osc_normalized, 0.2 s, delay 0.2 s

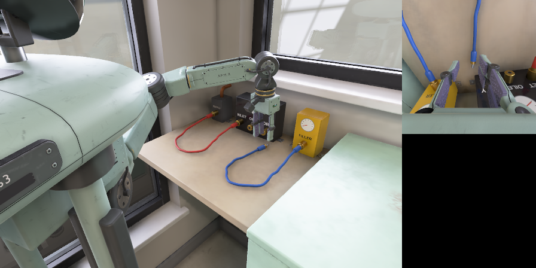R 734 -268 80, 6 -4 -100, 54 84 0, 42. Base. Camera -79 -386 519, 80 36 -48, 39 -92 -5

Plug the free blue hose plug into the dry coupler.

[-0.001, 0.005, 0.003, 0.007, 0.000, -0.010, 0.31, 0.000, 0.000, 0.000]
